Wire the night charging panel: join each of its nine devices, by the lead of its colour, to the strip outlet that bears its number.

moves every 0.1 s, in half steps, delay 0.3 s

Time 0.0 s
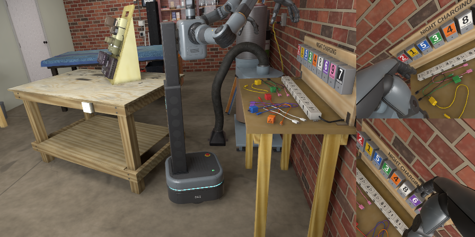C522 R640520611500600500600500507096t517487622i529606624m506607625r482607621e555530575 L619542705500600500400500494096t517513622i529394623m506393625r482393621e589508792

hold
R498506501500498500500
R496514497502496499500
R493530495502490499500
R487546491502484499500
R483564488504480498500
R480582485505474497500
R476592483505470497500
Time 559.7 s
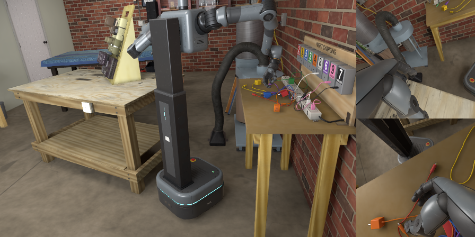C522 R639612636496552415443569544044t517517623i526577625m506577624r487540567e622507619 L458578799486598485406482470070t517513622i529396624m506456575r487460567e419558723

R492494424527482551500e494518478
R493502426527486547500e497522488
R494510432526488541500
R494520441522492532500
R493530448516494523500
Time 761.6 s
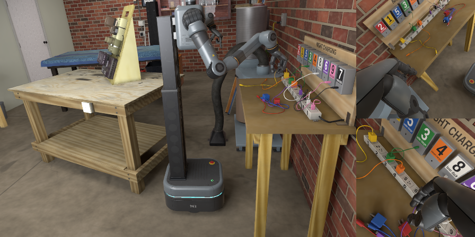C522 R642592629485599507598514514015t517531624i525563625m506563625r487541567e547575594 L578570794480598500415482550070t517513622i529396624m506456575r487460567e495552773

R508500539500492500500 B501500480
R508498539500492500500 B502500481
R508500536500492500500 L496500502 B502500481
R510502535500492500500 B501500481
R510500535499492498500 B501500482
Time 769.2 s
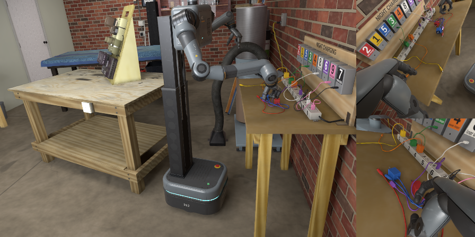C522 R622625600479594527587505550011t517527608i526566609m506544575r487540567e525572580 L610570771480598505431482570070t517513622i529396624m506456575r487460567e525552771

R512534507500504500500
R512532507500504500500
R510526506
R504522503
R500518500
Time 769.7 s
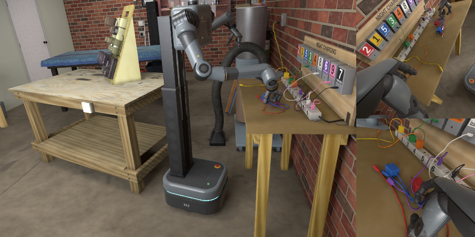C522 R625632602479594528588506547011t517527608i526566609m506544575r487540567e527572582 L610570771480598505431482570070t517513622i529396624m506456575r487460567e525552771

R500518500
R500516500
R500514500
R500510500
R499508498
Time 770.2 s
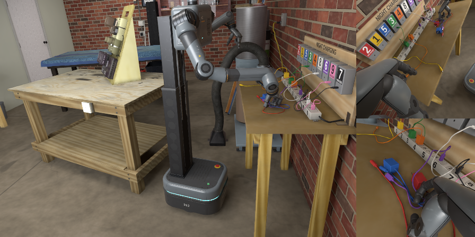C522 R626638602479594528588506547011t517527608i526566609m506544575r487540567e530573584 L610570771480598505431482570070t517513622i529396624m506456575r487460567e525552771

R499508498
hold
Ri500502502
hold
Rt500503500i500499502
R496504495t500505500i500497501
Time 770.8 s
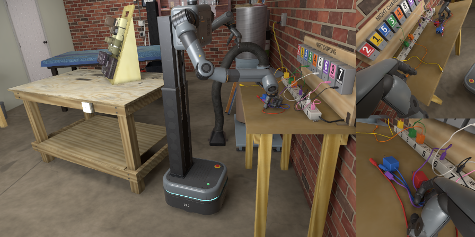C522 R626640603480594528588505547010t517527608i526564608m506544575r487540567e531573585 L609570771480598505431482570070t517513622i529396624m506456575r487460567e525552771

R495502494i500496501
Ri500496501
R496504497t500502500i500495500
R497506499i500495500
R497508499t500502500i500495500
R496510497t500503500i500499500
Rt500504500i500501500
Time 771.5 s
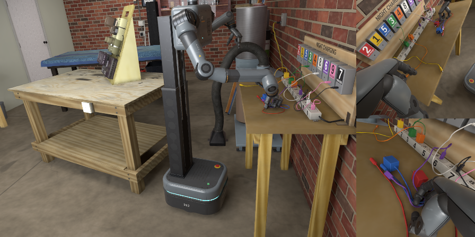C522 R626640602480594528588505547003t518532608i525560609m506544575r487540567e530573584 L610570771480598505431482570070t517513622i529396624m506456575r487460567e525552771

R494510496t500504500 L501500497
R496510495t499504500
Rt499504500i500501501
R496510497
Rt500503500
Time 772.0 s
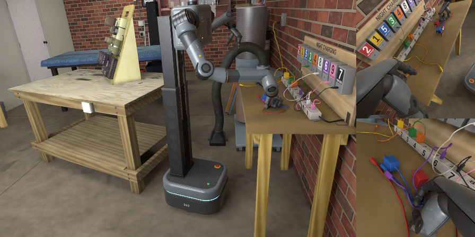C522 R626640602480594528588505547000t518537608i525558608m506544575r487540567e530573585 L609570771480598505431482570070t517513622i529396624m506456575r487460567e525552771

Rt500503500
R496510497
Rt500503501
Rt500503501i500501501
R496506497
R496502495t500499500
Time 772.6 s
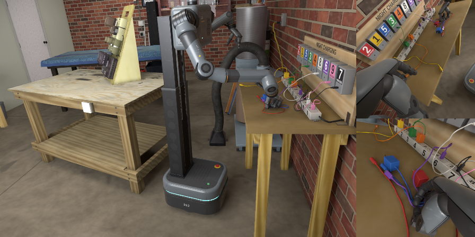C522 R626640602480594528588505547000t518543607i525559608m506544575r487540567e530573585 L609570771480598505431482570070t517513622i529396624m506456575r487460567e525552771

R497494493t500503498i499496499m500500498r500500499
R495486489t501509494i499489495m500500497r500500497
R494480487t503514490i499485491
R493480486t503514491i499486492m500500497r500500497 L498498501
R493482481m500500497r500500497
R494484478t502515491m500500497r500500497
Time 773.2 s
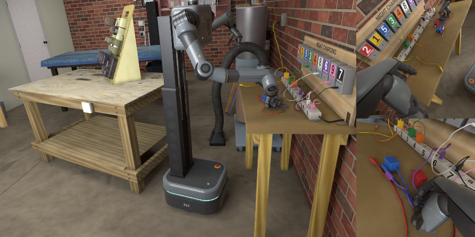C522 R625638600479594528588506547000t518545607i525557608m506544573r487541565e528573583 L610570771480598505431482570070t517513622i529396624m506456575r487460567e525552771

R496490482i499486491m500500497r500500497
R498494487i499485491m500500497r500500497
Rm500500497
R499498498m500500497r500501497
Rt503516489m500500497
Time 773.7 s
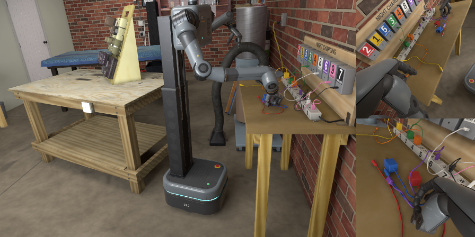C522 R624634596479594528588506547000t518545607i525557609m506544569r487541561e527572581 L610570771480598505431482570070t517513622i529396624m506456575r487460567e525552771

hold
R499500498m500501498r500501499
R500500496i499484490
R500500491r500501499
R498500483
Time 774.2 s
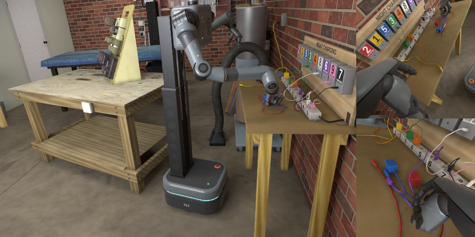C522 R623634595479594528588506547000t518545607i525557609m506544565r487541557e527572580 L610570771480598505431482570070t517513622i529396624m506456575r487460567e525552771

R498500477
R498500472
R499500471
R501500470
R499500471
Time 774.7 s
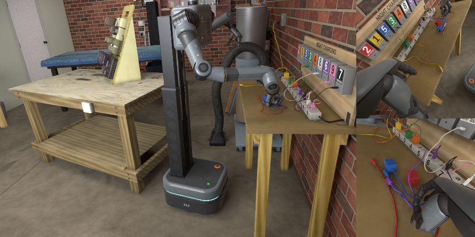C522 R623634592479594528588506547000t518545608i525557609m506545564r486543556e527571579 L610570771480598505431482570070t517513622i529396624m506456575r487460567e525552771

R499500471
R499500474
R498500481
R498500487
hold
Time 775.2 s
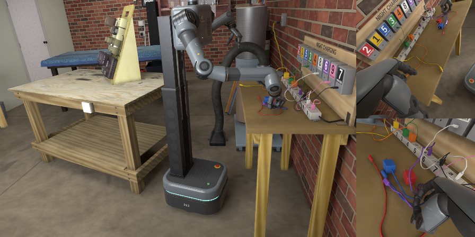C522 R623634584479594528588505547000t518545608i525557609m506545564r486543556e529569577 L610570771480598505431482570070t517513622i529396624m506456575r487460567e525552771

hold
R500500500
hold
hold
Lm500500504
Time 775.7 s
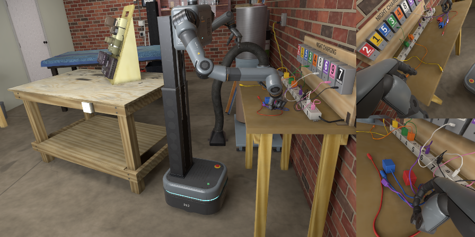C522 R623634581479594528588505547000t518545608i525557609m506545564r486543556e529568576 L610570771480598505431482570070t517513622i529396624m506456575r487460567e525552771

Lm500495522
Li500498499m500473542
Lm500448544
Lm500444527
Lm500463508
Lm500481500
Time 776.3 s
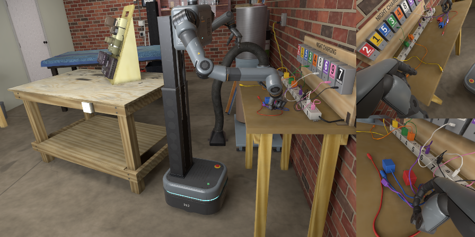C522 R623634581479594528588505547000t518545608i525557609m506545564r486543556e529568576 L610570771480598505431482570072t517513622i529396624m506452597r487460567e525552771

hold
Lt500497501i500501500m500504500
Lt500492502i499506500m500512500
Lt500489502i499510500m500512500
Lt500490501m500512500
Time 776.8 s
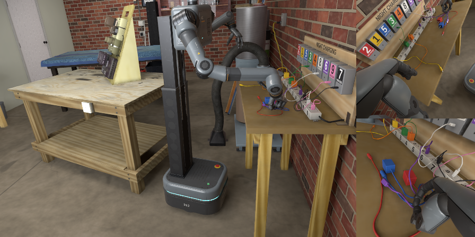C522 R623634581479594528588505547000t518545608i525557609m506545564r486543556e529568576 L610570771480598505431482570096t517513622i529398625m506394625r487460567e525552771

Lt500488500i499507499m500512500
Lt500490500i499509500m500512500
Lt500490500i499510500m500512500
Lt500489500i499510500m500505500
Lt500491500i500503500m500504500
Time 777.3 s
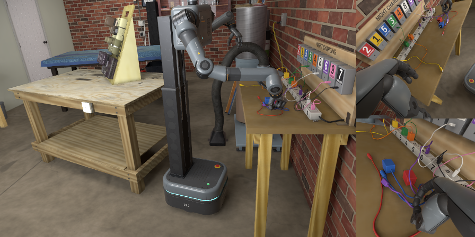C522 R623634581479594528588505547000t518545608i525557609m506545564r486543556e529568576 L610570771480598505431482570069t517498624i527411625m506413625r487460567e525552771

Lt500497500i500503500
Lt500498500
Lt500498499i500504499m500502499
Lt501486498i499509499m500508498r500500498
Lt500498500i500502500m500502500r500500499
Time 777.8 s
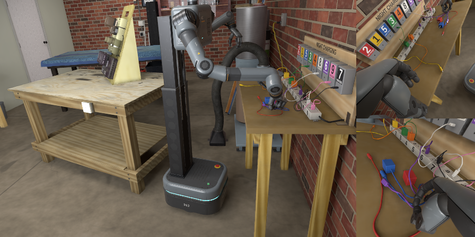C522 R623634581479594528588505547000t518545608i525557609m506545564r486543556e529568576 L610570771480598505431482570048t517486624i526421625m506422625r487460567e525552771

Li500498500m500498500r500500501
Lt499506501m500496501r500500501
Lt500503500
hold
hold
hold
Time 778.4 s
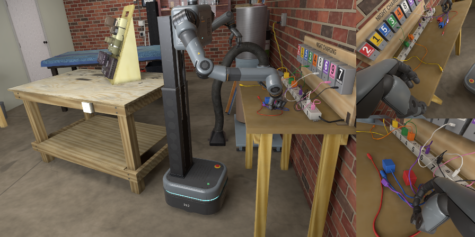C522 R623634581479594528588505547000t518545608i525557609m506545564r486543556e529568576 L610570771480598505431482570044t517484624i526423624m506423624r487460567e525552771

L505504496500498500500
L514510487498496501500
L524516477496494502500
L534522468495492504500
L542528458494490505500
L550532447494488505500
L555534435494486505500e543524493
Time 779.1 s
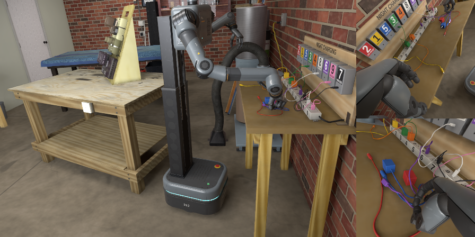C522 R623634581479594528588505547000t518545608i525557609m506545564r486543556e529568576 L612572769479598503429483568044t517484623i526423624m506423624r487460567e527553771

L561536424494484505500
L564538411495482507500
L563538401496482506500
L565536391495482504500
L562534381496482502500e561516488
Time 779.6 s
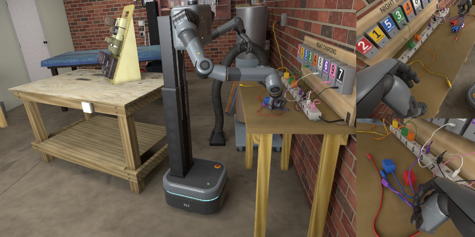C522 R623634581479594528588505547000t518545608i525557609m506545564r486543556e529568576 L628582750473596494422482559044t517484623i526423624m506423624r487460567e541559770

L557530375498484501500e564510489
L550528369497484499500e564510485
L544526366496484497500e565508482
L534522364497486495500e565504482
L525520363496486491500e564500480
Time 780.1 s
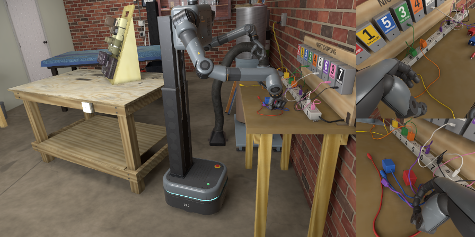C522 R623634581479594528588505547000t518545608i525557609m506545564r486543556e529568576 L643590722470594487415479548044t517484623i526423624m506423624r487460567e555562768

L516518368495488489500e560498482
L506516375495490489500e559494480
L497514384493492490500e556490482
L488514392492496488500e552486484
L482514402492498488500e548484484
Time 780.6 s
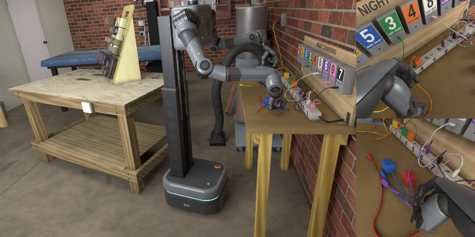C522 R623634581479594528588505547000t518545608i525557609m506545564r486543556e529568576 L652596686476595481408484537044t517484623i526423624m506423624r487460567e573563762

L476516414490498489500e544482485
L472516424491500491500e540482487
L471516436492502493500e537482489
L470516448493504495500e531482491
L472518460493504495500e526484494
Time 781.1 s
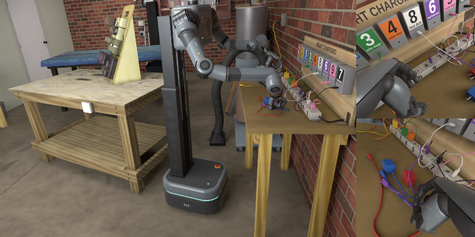C522 R623634581479594528588505547000t518545608i525557609m506545564r486543556e530568576 L648601655486595473406496534044t517484623i526423624m506423624r487460567e590558757

L474516468494504496500e522484496
L477512476495504498500e520486495
L481510483495502498500e516488497
L485508487e510492497
L489506492498502501500e506494499
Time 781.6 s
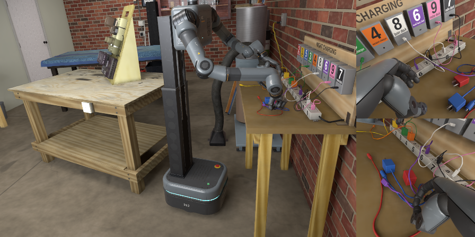C522 R623634581479594528588505547000t518545608i525557609m506545564r486543556e530568576 L641605644490594469407502537044t517484623i526423624m506423624r487460567e596555755

Le504496500
hold
hold
hold
L500502496497500499500t500501500i500499500m500499500
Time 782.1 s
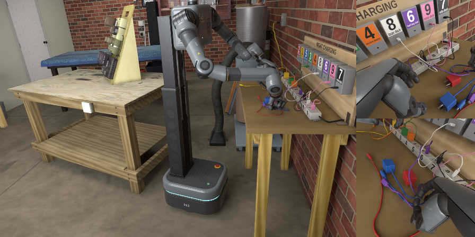C522 R623634581479594528588505547000t518545608i525557609m506545564r486543556e529568576 L638607640490594467408503538044t517484623i526423624m506423624r487460567e599553754

L502508490496500500500
L502518481495498503500
L503524474493498503500
L506530466489498505500
L506534462487496504500
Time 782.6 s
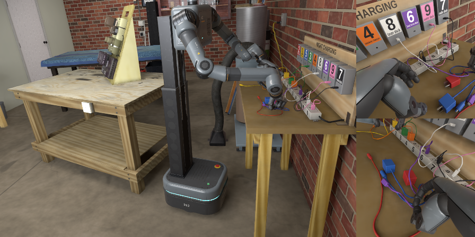C522 R623634581479594528588505547000t518545608i525557609m506545564r486543556e529568576 L638608639490593465408504538046t517484623i526422624m506422624r487460567e599554754

L505536460487496504500
L503536461488498503500
L502532463492498502500
L500530469495498503500
L499526471
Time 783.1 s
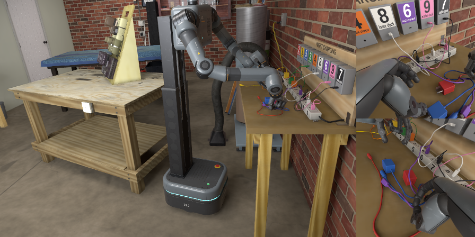C522 R623634581479594528588505547000t518545608i525557609m506545564r486543556e529568576 L640617629486588455406504535046t517485623i526422624m506422624r487460567e596562746

L499524471
L499522471e499512470
L498522472e499510471
L498520477e497510475
L498518481e494510478
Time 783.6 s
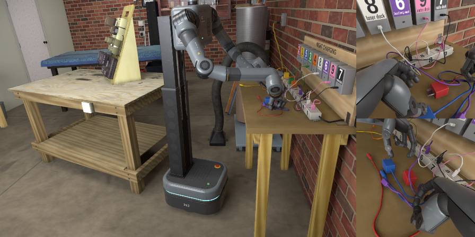C522 R623634581479594528588505547000t518545608i525557609m506545564r486543556e529568576 L640624620485586452406503534046t517485623i526422624m506422624r487460567e594568737

L498512487e495506485
L499512494e496504491
Lt497500500e496504495
hold
L502506504t495501500
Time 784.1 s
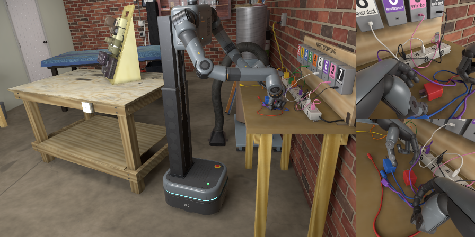C522 R623634581479594528588505547000t518545608i525557609m506545564r486543556e529568576 L639628614485586451406503534045t520484623i526422624m506422624r487460567e594570729

L502506504499500498500
Lt496501500
Lt496501500
hold
L499504498t500501500
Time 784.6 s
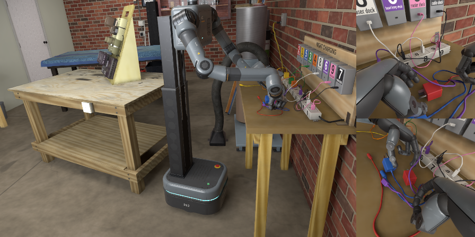C522 R623634581479594528588505547000t518545608i525557609m506545564r486543556e529568576 L639629614486586451406504534045t517484623i526422624m506422624r487460567e593571729

L499504494
L498510487t502500500
L497512479
L495514476
R499500498 L495514476
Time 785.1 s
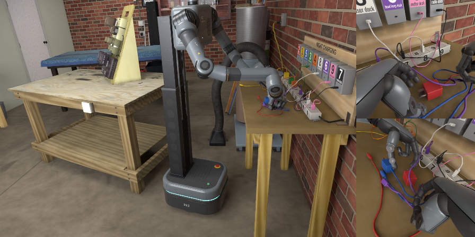C522 R623634581479594528588505547000t518545608i525557609m506545564r486543556e529568576 L640630613486586451406504534046t515485624i526422624m506422624r487460567e593571729

L496512478
L496510482
L497506488
L498502492
hold
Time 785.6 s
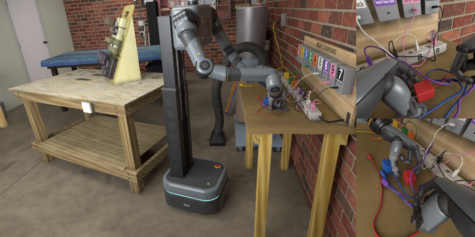C522 R623634581479594528588505547000t518545608i525557609m506545564r486543556e529568576 L638634607486586451406504534046t516485623i526422624m506422624r487460567e591573721

R501500502
hold
hold
hold
Lt500495500i500504500m500504500
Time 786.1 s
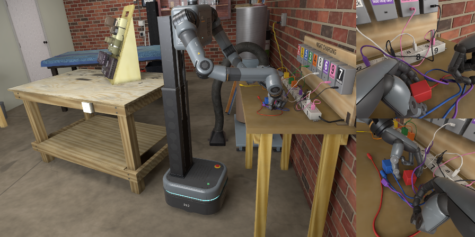C522 R623634581479594528588505547000t518545608i525557609m506545564r486543556e529568576 L638634606486586451406504534046t516485623i526422624m506422624r487460567e591573720

Li500505500m500505500
hold
Lt500496500i500504500m500505500
Lt500496500i500504500m500505500
Li500504500m500505500
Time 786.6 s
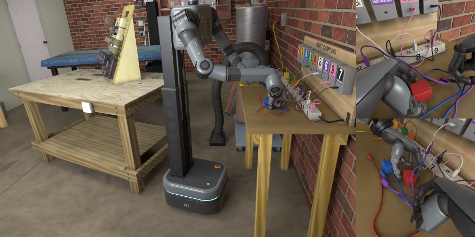C522 R623634581479594528588505547000t518545608i525557609m506545564r486543556e529568576 L638634606486586451406504534038t516481624i526426624m506426624r487460567e591573720

Lt500496500i500504500m500505500
Lt500496500i500504500m500505500
Lt500501500i500502500m500499500
Lt501490498i500504499m500505498r500500499
Lt502479494i499510497m500510496r500500497
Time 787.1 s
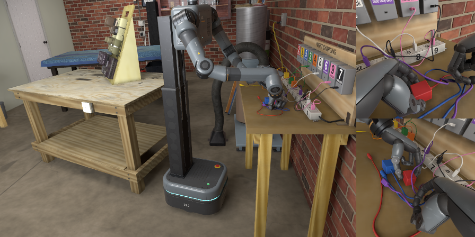C522 R623634581479594528588505547000t518545608i525557609m506545564r486543556e529568576 L638634606486586451406504534029t516477624i526431625m506432625r487460567e591573720

Lt503469490i499515496m500515495
Li499514496m500514495r500500497
Lr500500497
Li499514496r500500497
Lm500515494r500500497
hold
Lt504471490i499515496r500499497
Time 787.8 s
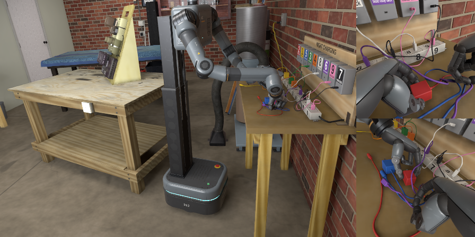C522 R623634581479594528588505547000t518545608i525557609m506545564r486543556e530568576 L638634606486586451406504534025t516475623i525432624m506433624r487460562e591573720

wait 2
L500500504t504470490r500499498
L501498506
L502496513
L504492518e511492519
L504490522
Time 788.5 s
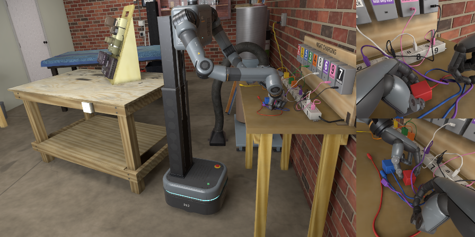C522 R623634581479594528588505547000t518545608i525557609m506545564r486543556e529568576 L638634606486586451406504534025t516475623i525433625m506433624r487458557e591573720

L505486524
L504484527
L502482528
L502484528
L503488530
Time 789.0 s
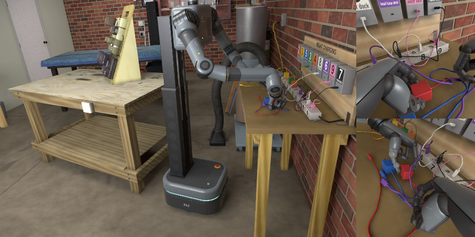C522 R623634581479594528588505547000t518545608i525557609m506545564r486543556e530568576 L639632612486586451406504534025t516475623i525433625m506433624r487458556e592572725

L505490533
L505492533
L506492535
L506494535
L508492534
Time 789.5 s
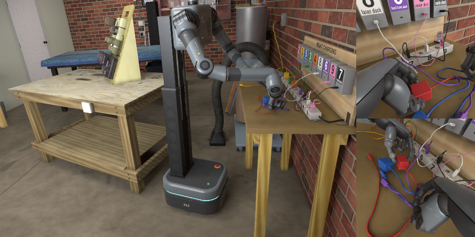C522 R623634581479594528588505547000t518545608i525557609m506545564r486543556e530568576 L640628620486586451406504534025t516475623i525432625m506433624r487458556e593570734

L508492534
L505494533e507482528
L502496528
L503496521
L502498513
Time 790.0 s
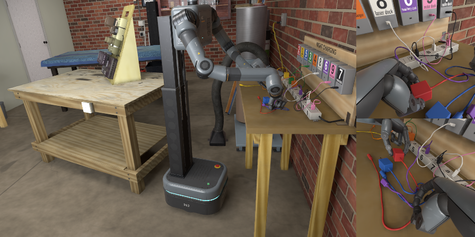C522 R623634581479594528588505547000t518545608i525557609m506545564r486543556e530568576 L642626630486586451406504534025t516475623i525432625m506433624r487458556e593566744

L503498505
hold
hold
hold
L500500504
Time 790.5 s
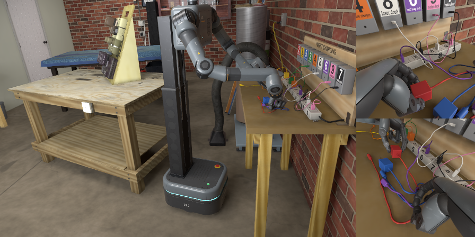C522 R623634581479594528588505547000t518545608i525557609m506545564r486543556e530568576 L643626633486586451406504534025t516475623i525432625m506433624r487458556e593564746

L502500513
L504502522
L506502530
L508502539
L507502543
